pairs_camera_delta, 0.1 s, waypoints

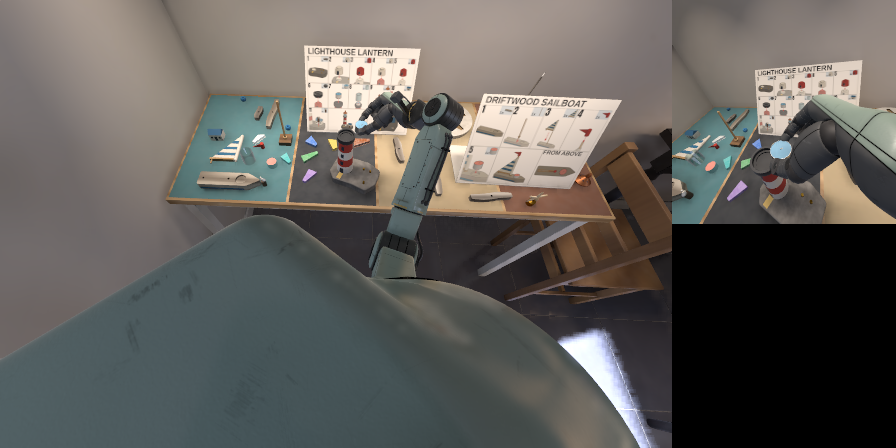R 84 -305 777, -69 26 67, 11 -88 46, 19, tips 20 30 149, 21 82 150, 8 54 76, -14 51 67. Base. Head 53 63. Camera 788, 0 -46 -89

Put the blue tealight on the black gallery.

position x=-33 y=-1 z=+4 rotation rx=+0.2 ry=-0.5 rz=-0.9 grip=-15 thumb thumb_x=+1 thumb_y=+10 thumb_z=-2 index index_x=+1 index_y=-10 index_z=-2 middle middle_x=+0 middle_y=+0 middle_z=+0 ring ring_x=+0 ring_y=+0 ring_z=+0 | base forward=-1 left=+0 turn_left=+0.0
